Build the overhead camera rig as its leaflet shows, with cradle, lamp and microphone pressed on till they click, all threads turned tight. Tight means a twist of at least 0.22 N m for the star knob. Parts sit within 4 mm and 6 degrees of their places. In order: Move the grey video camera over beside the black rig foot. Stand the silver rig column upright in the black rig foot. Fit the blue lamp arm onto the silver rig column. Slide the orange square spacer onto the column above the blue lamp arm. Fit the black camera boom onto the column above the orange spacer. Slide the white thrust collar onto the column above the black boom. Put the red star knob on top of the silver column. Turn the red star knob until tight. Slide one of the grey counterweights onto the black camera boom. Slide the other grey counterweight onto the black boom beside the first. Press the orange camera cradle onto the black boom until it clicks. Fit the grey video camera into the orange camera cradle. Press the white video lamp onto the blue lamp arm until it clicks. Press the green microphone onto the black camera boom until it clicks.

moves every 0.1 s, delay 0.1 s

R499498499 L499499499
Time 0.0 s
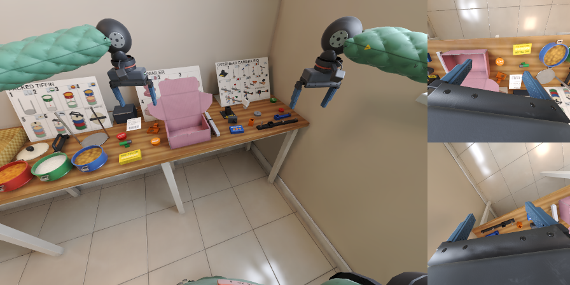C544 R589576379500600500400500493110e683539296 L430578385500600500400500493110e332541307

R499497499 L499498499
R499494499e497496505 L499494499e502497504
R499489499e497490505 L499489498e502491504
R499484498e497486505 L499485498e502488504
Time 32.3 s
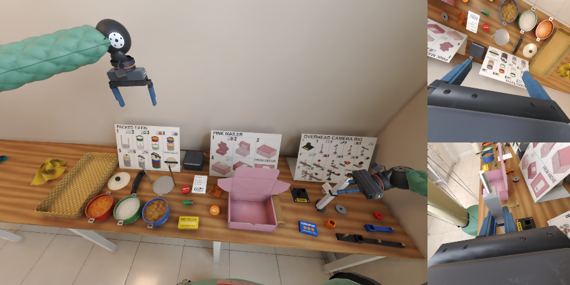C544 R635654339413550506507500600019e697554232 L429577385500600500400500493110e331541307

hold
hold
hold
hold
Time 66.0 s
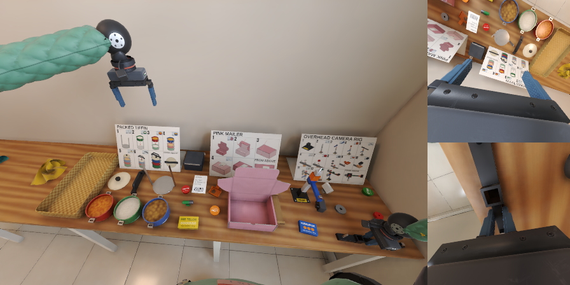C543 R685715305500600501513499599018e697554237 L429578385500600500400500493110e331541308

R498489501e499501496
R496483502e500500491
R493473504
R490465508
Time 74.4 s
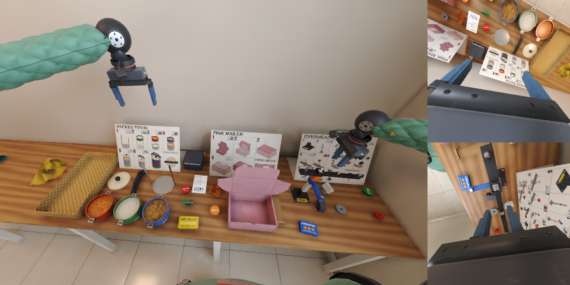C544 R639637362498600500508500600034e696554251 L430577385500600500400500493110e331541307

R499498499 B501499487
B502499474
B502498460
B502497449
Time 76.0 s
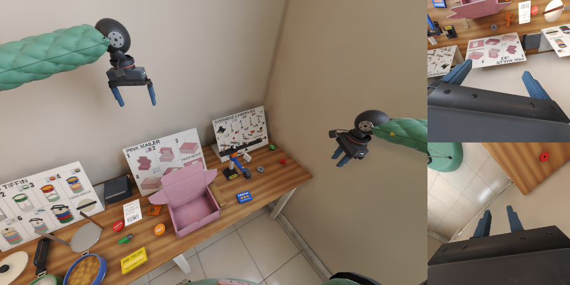C544 R639637362498600500508500600034e695554252 L429577385500600500400500493110e330541306

hold
hold
hold
R500499499 L499501499500500500460 B500500500
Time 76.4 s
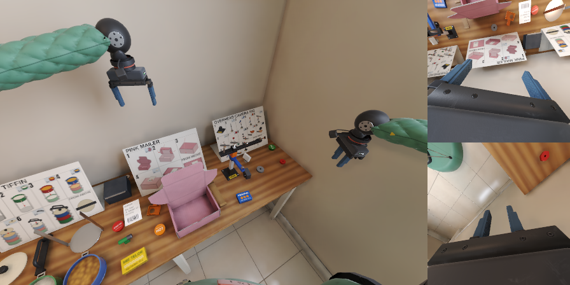C544 R640636362499600500508500600034e697554251 L430577385500600500400500493110e331541307

L495504499501499500460
L488509499501498500460
L481516500501497500460
L473525501502496500468
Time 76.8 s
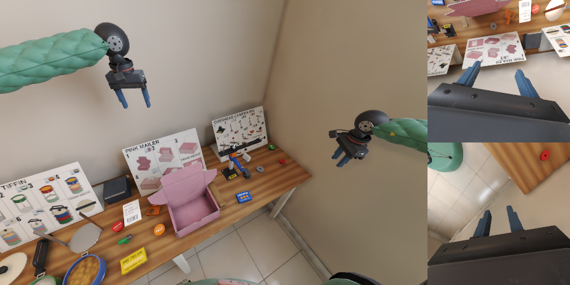C544 R639637362498600500508500600034e696554251 L426580385500600501400500491070e329542306

L467533502503494500500
L461539502504493500500
L459542502504493501500e486514477
L456544502504492501500
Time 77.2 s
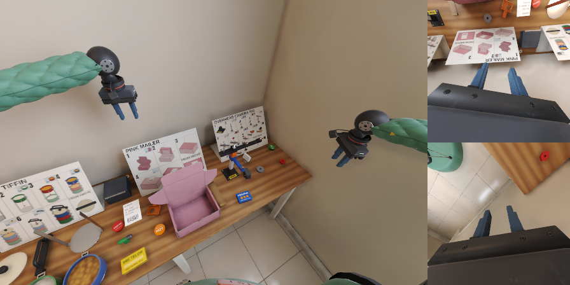C544 R639636362498600500508500600034e696554251 L412596387499600505402500482044e323549296

L456544501505492501500
L455544500505493501500
L454544500504493501500
L453545500504492501500
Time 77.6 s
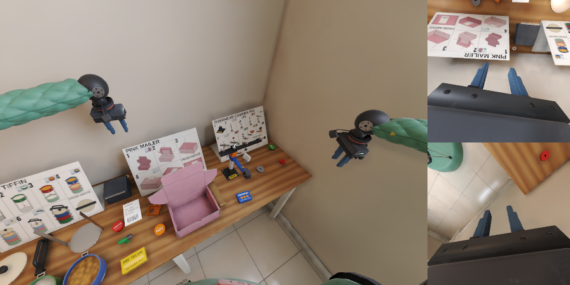C543 R639636362498600500508500600034e696554252 L393616388497599511404500471044e317555284

L455544501504492502500e494510484
L455546500504492502500e495510485
L459545500504493501500e497511489
L466547500503494501500e499512495
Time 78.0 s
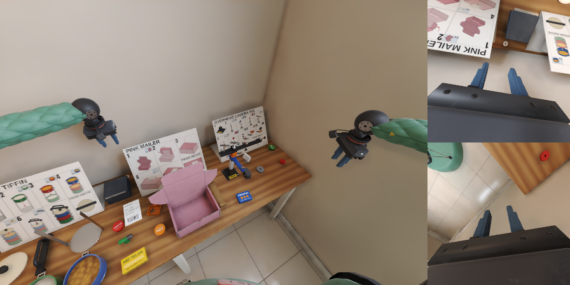C543 R640637363498600500508500600034e697554252 L374637389493599515408500460044e313561273

L472549501503495501500e502512503
L481551501502497501500
L489551500501498501500
L495554500
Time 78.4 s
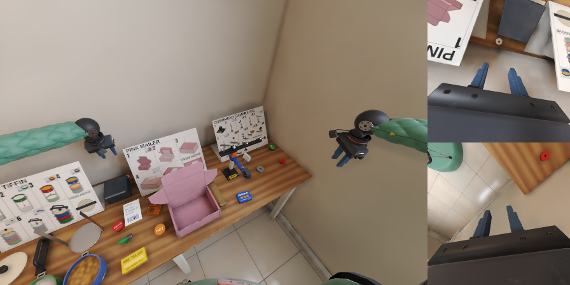C543 R640636363499600500508500600034e697554252 L363659390491598518411500454044e313565271

L499554500
L501554501501500500500e511520521
L502551503
L503546505
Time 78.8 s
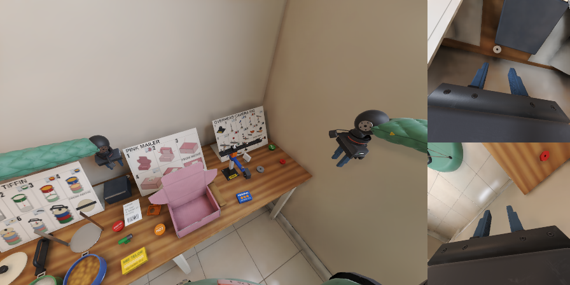C543 R640636363499600500508500600034e697554252 L363683390490598518412500453044e316573277

L504540505
L502529504
L501518502
L500511500
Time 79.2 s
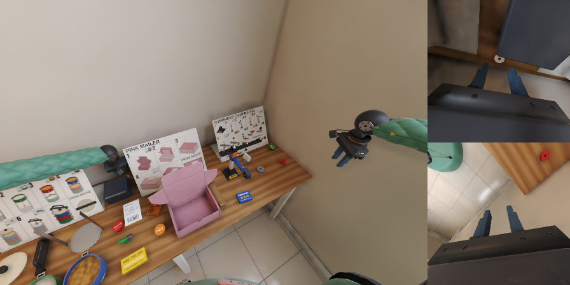C544 R640637362498600500508500600034e697554251 L364699392490598518412500453044e320581283

L500504500
L499500499
hold
L499499499
hold
